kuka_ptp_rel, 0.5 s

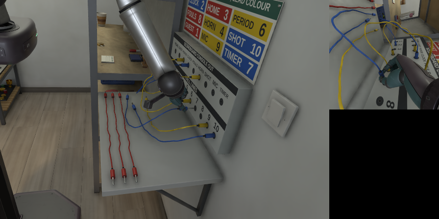R joints 17 74 -5 71 -98 -55 -9, 681 -64 152, 64 6 -77, -7 100 2, 2, tips 16 36 124, 16 60 125, 7 45 63, -10 43 56, -22 42 51. Torso joints 941. Base. Camera 350 -807 607, 28 81 -51, 96 -25 13

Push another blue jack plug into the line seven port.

PTP_REL {A1 -0.59, A2 0.82, A3 -0.32, A4 -2.44, A5 -0.52, A6 -0.18, A7 2.04}
GRIP(0.0)
